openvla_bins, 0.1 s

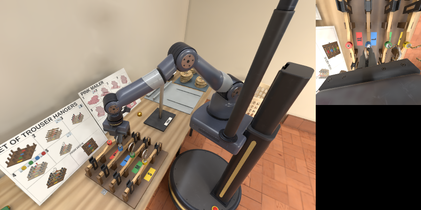R -191 173 773, -3 80 60, 98 16 -16, 5. Base. Camera 776, 4 -80 -60

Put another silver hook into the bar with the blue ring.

128 129 129 128 128 128 0 128 128 128
